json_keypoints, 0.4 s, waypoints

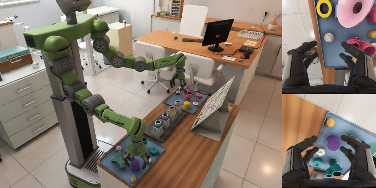R 632 -346 83, -1 0 -100, -97 -24 1, 62, tips 18 -39 146, 18 39 147, -18 39 147, -18 -39 147. L 598 466 85, 0 0 -100, 97 -26 0, 63, tips 19 39 147, 18 -39 147, -18 -39 147, -18 39 146. Base. Camera 954 -949 952, -37 75 -55, 90 43 -1
{"right": {"points": [633.0, -346.5, 202.9, 672.2, -336.5, 82.7, 592.2, -356.0, 83.2], "thumb": [18.5, -39.2, 146.3], "index": [18.4, 39.2, 147.0], "middle": [-18.4, 39.1, 146.9], "ring": [-18.4, -39.4, 146.8]}, "left": {"points": [598.0, 466.2, 205.1, 637.8, 455.1, 85.1, 558.1, 476.7, 85.1], "thumb": [18.6, 39.1, 146.6], "index": [18.4, -39.4, 146.8], "middle": [-18.4, -39.0, 146.8], "ring": [-18.4, 39.1, 146.4]}, "base": [0.0, 0.0, 0.000]}

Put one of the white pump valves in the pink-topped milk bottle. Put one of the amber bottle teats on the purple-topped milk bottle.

{"right": {"points": [631.9, -378.2, 196.5, 671.8, -368.7, 76.4, 591.6, -388.5, 76.6], "thumb": [18.5, -39.7, 146.3], "index": [18.4, 39.7, 147.0], "middle": [-18.4, 39.6, 146.9], "ring": [-18.4, -39.5, 146.8]}, "left": {"points": [597.4, 466.9, 202.1, 637.4, 456.4, 82.1, 557.6, 477.9, 82.1], "thumb": [18.6, 39.2, 146.6], "middle": [-18.4, -38.9, 146.8], "ring": [-18.4, 39.4, 146.4]}, "base": [0.8, -0.6, 0.000]}
